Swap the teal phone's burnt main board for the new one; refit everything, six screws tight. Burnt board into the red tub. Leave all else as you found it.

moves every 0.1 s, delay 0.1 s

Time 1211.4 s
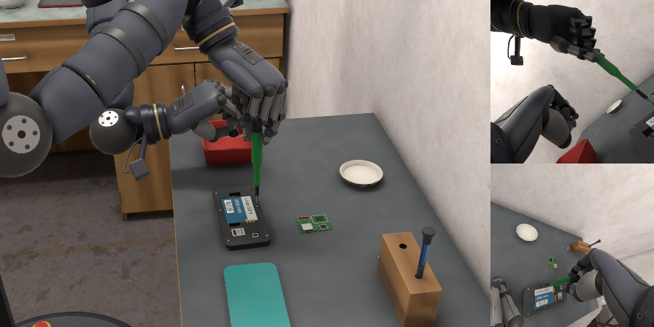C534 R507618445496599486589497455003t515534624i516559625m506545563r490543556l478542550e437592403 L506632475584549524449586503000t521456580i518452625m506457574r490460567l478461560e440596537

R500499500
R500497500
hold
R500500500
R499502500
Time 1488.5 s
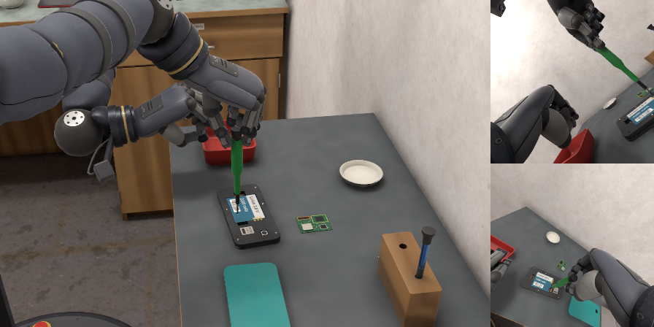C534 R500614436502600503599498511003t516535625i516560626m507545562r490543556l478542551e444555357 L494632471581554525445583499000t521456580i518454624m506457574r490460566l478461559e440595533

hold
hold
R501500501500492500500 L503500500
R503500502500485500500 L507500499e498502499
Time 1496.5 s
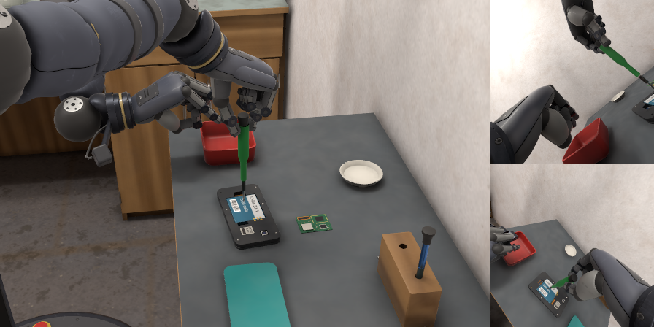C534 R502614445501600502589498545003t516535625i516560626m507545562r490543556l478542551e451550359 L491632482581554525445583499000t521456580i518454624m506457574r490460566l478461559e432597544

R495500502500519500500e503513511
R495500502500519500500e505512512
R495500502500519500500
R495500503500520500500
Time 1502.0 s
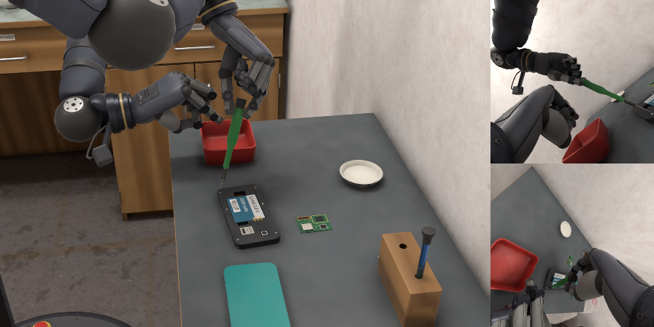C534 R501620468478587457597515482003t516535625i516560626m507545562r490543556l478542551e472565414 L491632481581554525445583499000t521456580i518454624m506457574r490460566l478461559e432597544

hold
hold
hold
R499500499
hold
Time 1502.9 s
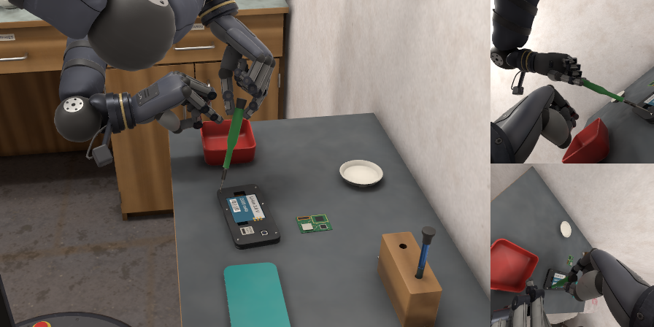C534 R501620468478587457597515482003t516535625i516560626m507545562r490543556l478542551e472565414 L491632481581554525445583499000t521456580i518454624m506457574r490460566l478461559e432597544

hold
hold
hold
hold
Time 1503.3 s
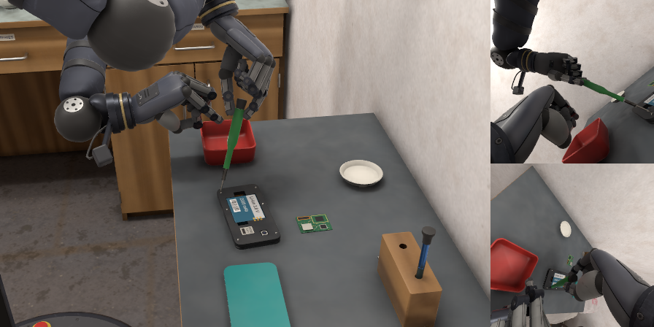C534 R501620467478587457597515482003t516535625i516560626m507545562r490543556l478542551e472565414 L491632481581554525445583499000t521456580i518454624m506457574r490460566l478461559e432597544

hold
hold
hold
hold
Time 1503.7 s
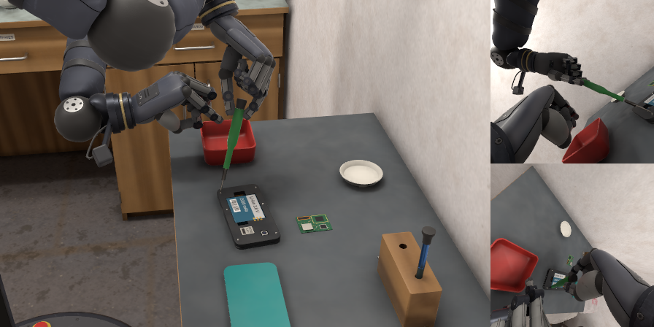C534 R501620467478587457597515482003t516535625i516560626m507545562r490543556l478542551e472565414 L491632481581554525445583499000t521456580i518454624m506457574r490460566l478461559e432597544

hold
hold
hold
hold
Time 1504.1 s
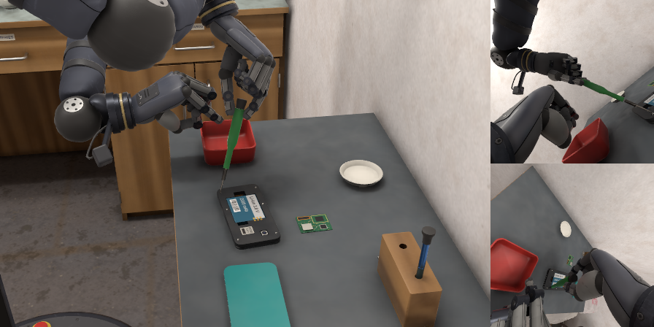C534 R501620467478587457597515482003t516535625i516560626m507545562r490543556l478542551e472565414 L491632481581554525445583499000t521456580i518454624m506457574r490460566l478461559e432597544

hold
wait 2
R500500501
hold
hold
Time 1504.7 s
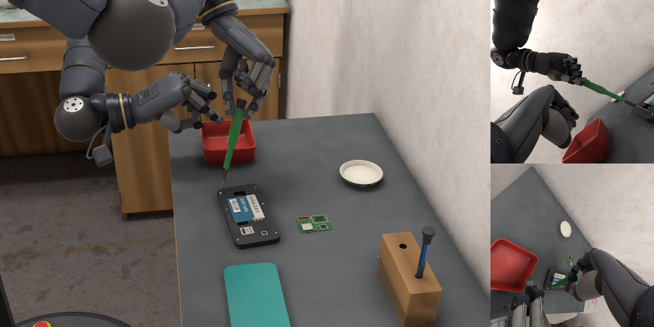C534 R501620467478587457597515482003t516535625i516560626m507545562r490543556l478542551e472565414 L491632481581554525445583499000t521456580i518454624m506457574r490460566l478461559e432597544

hold
hold
R500500500
hold
hold
R500500501
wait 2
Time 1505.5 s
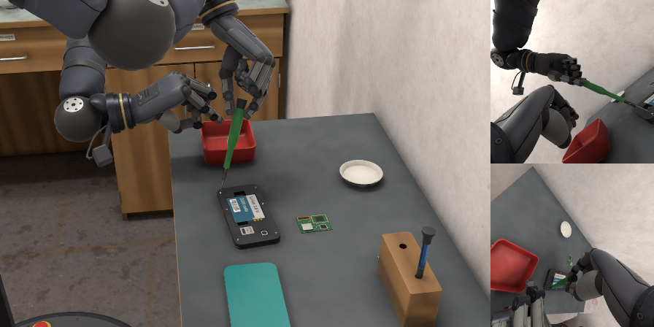C534 R501620468478587457597515482003t516535625i516560626m507545562r490543556l478542551e472565414 L491632481581554525445583499000t521456580i518454624m506457574r490460566l478461559e432597544

R500500500
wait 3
R501500502
R503500503
R506500504
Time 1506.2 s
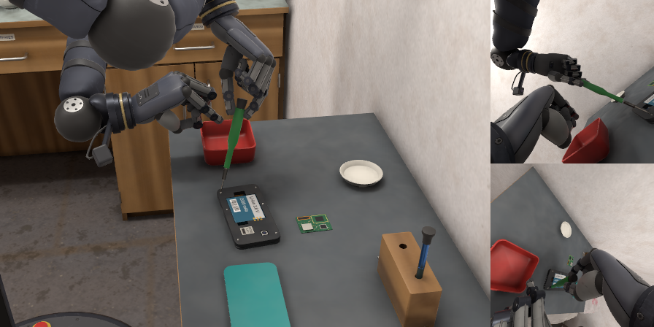C534 R501620468478587457597515482003t516535625i516560626m507545562r490543556l478542551e472565415 L491632481581554525445583499000t521456580i518454624m506457574r490460566l478461559e432597544

R507499504
R505497503
R502495501
R500496500
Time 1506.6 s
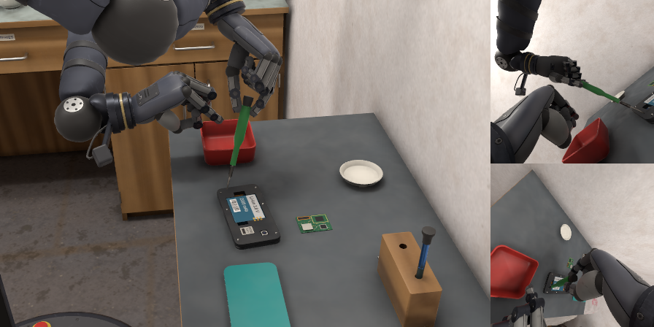C534 R504620470478587457597515482003t516535625i516560626m507545562r490543556l478542551e473564416 L491632482581554525445583499000t521456580i518454624m506457574r490460566l478461559e432597544

hold
hold
hold
hold
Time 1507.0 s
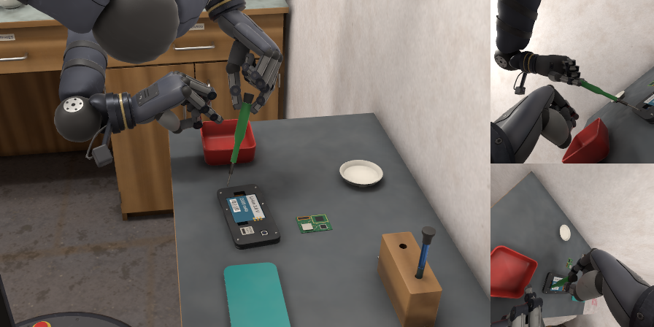C534 R504619470478587457597515482003t516535625i516560626m507545562r490543556l478542551e473564416 L491632481581554525445583499000t521456580i518454624m506457574r490460566l478461559e432597544

hold
hold
hold
hold
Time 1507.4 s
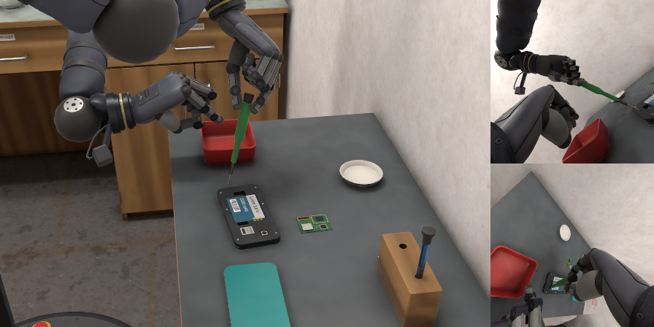C534 R504619470478587457597515482003t516535625i516560626m507545562r490543556l478542551e473564416 L491632481581554525445583499000t521456580i518454624m506457574r490460566l478461559e432597544

hold
hold
hold
R500485500 L500496500
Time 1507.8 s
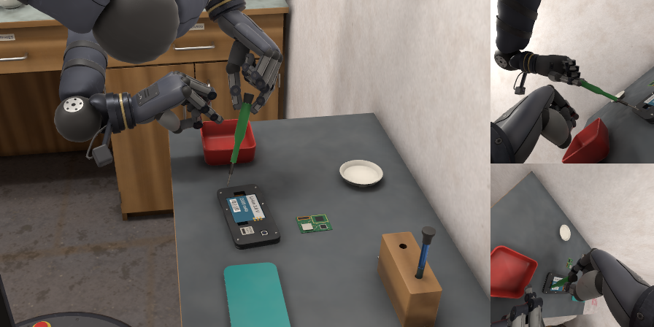C534 R504619470478587457597515482003t516535625i516560626m507545562r490543556l478542551e473564416 L491632481581554525445583499000t521456580i518454624m506457574r490460566l478461559e432597544

R502470498 L500492499
R508465492e514476490 L500490498
R514467485e519464485 L501490496500502500500
R521470478e520456480 L504492492500504500500
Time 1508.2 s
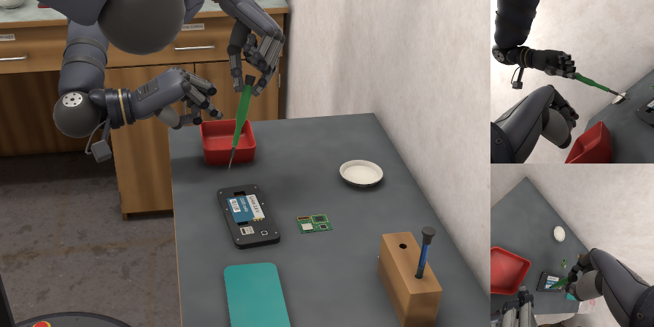C534 R505609468478587457597515482003t516535625i516560626m507545562r490543556l478542551e476559414 L491629481581554525445583499000t521456580i518454624m506457574r490460566l478461559e432597545

R526475474e517453476 L506494489500505500500
R528480470502499500500e510460471 L506494488500506500500
R528483468504497499500e501474465 L505494488500506500500
R527489465506495499500e494485459 L505494487500506499500
